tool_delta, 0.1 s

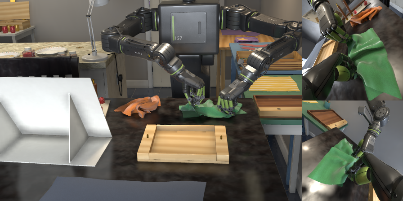R 139 513 1325, 1 100 0, 100 0 -9, 0, tips 14 38 124, 24 46 124, 5 47 123, -10 42 56, -22 42 51. L 270 557 1308, 1 100 -1, 97 -1 25, 0, tips 19 -53 120, 23 -64 124, 4 -33 117, -9 -41 57, -21 -41 52. Base. Camera 1482, -2 35 94, 100 4 0

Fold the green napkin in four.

R501498493499500502500t505533484i494486492m499488493r500499500l500500500 L501503486500500501500t500480487i499511497m500501499r499499499l500499499 B500500500
